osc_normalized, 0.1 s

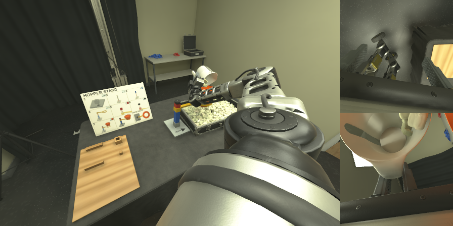R 395 -742 363, 46 -84 30, 45 -7 -89, 21. L 303 274 306, 0 0 -100, 75 -66 0, 110. Base. Camera 92 -69 617, 48 -63 -61, -80 -61 0

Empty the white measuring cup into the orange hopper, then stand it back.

[-0.026, 0.013, -0.002, -0.038, -0.068, 0.001, 1.00, 0.000, 0.000, 0.000, 0.000, 0.000, 0.000, -1.00, 0.000, 0.000, 0.000]
